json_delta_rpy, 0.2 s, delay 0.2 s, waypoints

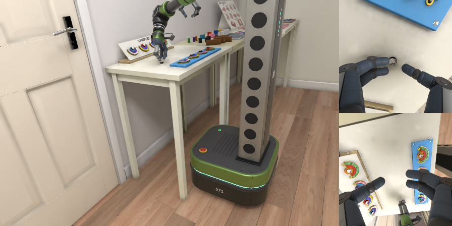R 363 -158 1002, 0 0 -100, -100 9 0, 40, tips 0 -29 129, 12 28 130, -12 28 131. L 363 185 819, 0 0 -100, -24 97 0, 24, tips 0 21 129, 12 -20 130, -12 -20 130. Base. Camera -367 1168 1087, 53 -73 -44, -83 -55 -9

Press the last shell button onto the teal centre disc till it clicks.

{"right": {"position": {"x": 0.0, "y": -0.1, "z": -0.8}, "rotation": {"roll": 0.3, "pitch": -0.4, "yaw": 0.5}, "grip": 0.31, "thumb": {"thumb_x": 0.0, "thumb_y": -0.1, "thumb_z": -0.1}, "index": {"index_x": 0.0, "index_y": 0.1, "index_z": -0.1}, "middle": {"middle_x": 0.0, "middle_y": 0.1, "middle_z": -0.1}}, "left": {"position": {"x": 0.9, "y": -0.5, "z": -7.1}, "rotation": {"roll": 0.1, "pitch": -0.2, "yaw": 0.4}, "grip": 0.20, "thumb": {"thumb_x": 0.0, "thumb_y": 1.2, "thumb_z": 0.5}, "index": {"index_x": 0.0, "index_y": -0.9, "index_z": 0.4}, "middle": {"middle_x": 0.0, "middle_y": -0.9, "middle_z": 0.4}}, "base": {"forward": -0.1, "left": 0.0, "turn_left": 0.0}}
